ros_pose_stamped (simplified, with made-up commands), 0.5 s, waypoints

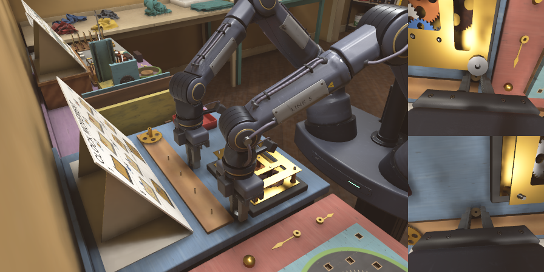R 551 -188 15, 0 0 -100, -1 100 0, 21. L 549 31 15, 0 0 -100, -2 100 0, 21. Base. Camera 835 442 553, -38 -74 -55, -87 48 -5
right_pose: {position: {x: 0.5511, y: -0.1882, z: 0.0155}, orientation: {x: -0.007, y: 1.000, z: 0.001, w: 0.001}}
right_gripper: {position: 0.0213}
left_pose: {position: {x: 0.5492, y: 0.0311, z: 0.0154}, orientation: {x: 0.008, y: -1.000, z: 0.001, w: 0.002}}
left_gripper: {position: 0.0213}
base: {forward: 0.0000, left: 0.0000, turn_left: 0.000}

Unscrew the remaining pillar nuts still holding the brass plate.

right_pose: {position: {x: 0.5510, y: -0.1884, z: 0.0205}, orientation: {x: -0.007, y: 1.000, z: 0.001, w: 0.001}}
right_gripper: {position: 0.0363}
left_pose: {position: {x: 0.5492, y: 0.0309, z: 0.0197}, orientation: {x: 0.008, y: -1.000, z: 0.000, w: 0.003}}
left_gripper: {position: 0.0363}
base: {forward: 0.0000, left: 0.0000, turn_left: -0.001}
